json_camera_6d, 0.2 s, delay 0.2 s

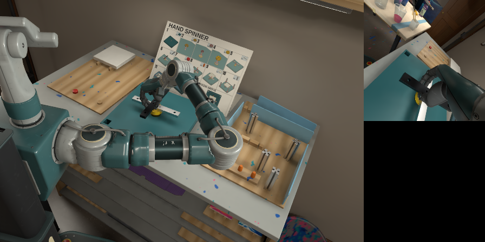R -120 -63 1143, -7 69 72, -89 -36 26, 18, tips 15 29 124, 24 62 125, 7 63 126, -10 42 56, -22 41 51. Base. Camera 1708, 9 -72 -68
{"arm": {"position": [-0.120, -0.063, 1.143], "rotation": [-0.443, 0.629, -0.639, -0.894, -0.365, 0.260], "gripper": 0.018, "thumb": [0.015, 0.029, 0.124], "index": [0.024, 0.062, 0.125], "middle": [0.007, 0.063, 0.126], "ring": [-0.010, 0.042, 0.056], "little": [-0.022, 0.041, 0.051]}, "base": [0.000, 0.000, 0.000]}

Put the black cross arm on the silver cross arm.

{"arm": {"position": [-0.118, -0.061, 1.146], "rotation": [-0.440, 0.633, -0.637, -0.896, -0.360, 0.261], "gripper": 0.003, "thumb": [0.019, 0.060, 0.112], "index": [0.022, 0.047, 0.119], "middle": [0.005, 0.047, 0.118], "ring": [-0.010, 0.042, 0.056], "little": [-0.021, 0.040, 0.052]}, "base": [0.000, 0.000, 0.000]}
